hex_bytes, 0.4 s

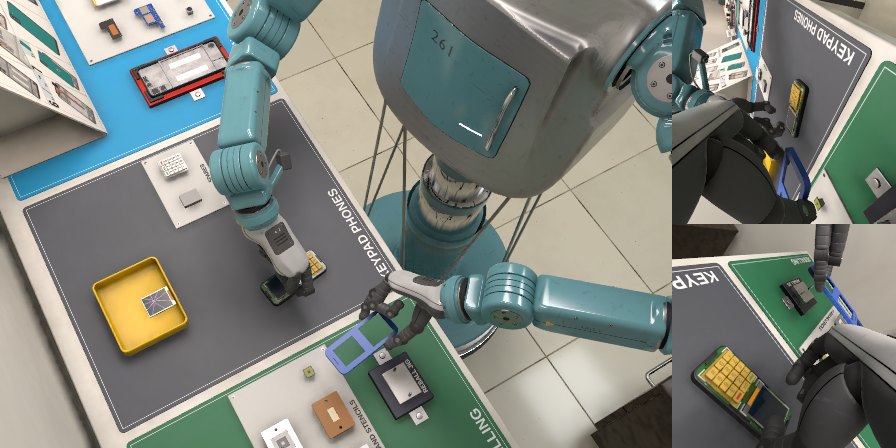R -23 1113 473, -7 100 -5, 63 1 -77, 22, tips 16 20 106, 17 72 107, 6 43 73. L 120 1058 372, -51 76 -40, 63 0 -78, 27, tips 15 -18 124, 15 -74 125, 6 -46 62. Base. Camera 1145, 5 89 46, 100 -5 0

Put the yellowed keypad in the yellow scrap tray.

8B58037B37F74D280AC4680080080080080C8068007FD80D800800800800800800E15800800800800800800800800800800800800
